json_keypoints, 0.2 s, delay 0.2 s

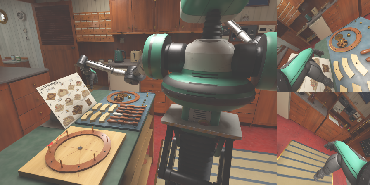R 596 14 471, 0 0 -100, 100 0 0, 96, tips 15 -12 123, 21 106 124, 4 106 125, -13 107 122, -28 104 102. L 208 755 213, 6 1 -100, -92 -40 -6, 96, tips 15 12 123, 24 -105 124, 6 -106 125, -10 -40 67, -21 -39 59. Base. Camera -685 -33 558, 85 41 -34, 43 -90 -2
{"right": {"points": [596.2, 14.1, 590.8, 537.9, 14.1, 470.9, 653.9, 14.0, 470.7], "thumb": [14.9, -12.0, 123.1], "index": [21.1, 105.6, 124.2], "middle": [3.9, 106.3, 125.3], "ring": [-12.6, 106.7, 121.6], "little": [-28.2, 104.4, 102.2]}, "left": {"points": [200.4, 753.7, 332.9, 155.1, 731.9, 209.5, 261.2, 778.1, 216.8], "thumb": [15.1, 12.3, 123.0], "index": [24.0, -105.4, 124.4], "middle": [6.0, -106.2, 125.3], "ring": [-10.2, -40.4, 66.6], "little": [-21.1, -38.8, 59.5]}, "base": [0.0, 0.0, 0.000]}

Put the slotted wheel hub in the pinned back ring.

{"right": {"points": [596.1, 13.8, 591.0, 537.8, 13.9, 471.2, 653.8, 13.8, 470.9]}, "left": {"points": [236.7, 723.3, 319.6, 179.9, 714.4, 199.3, 294.7, 731.0, 199.8], "thumb": [15.0, 12.0, 123.1], "index": [23.6, -105.5, 124.3], "middle": [5.5, -106.2, 125.3], "ring": [-10.2, -40.6, 66.2], "little": [-20.7, -38.8, 59.4]}, "base": [0.1, 0.0, 0.000]}
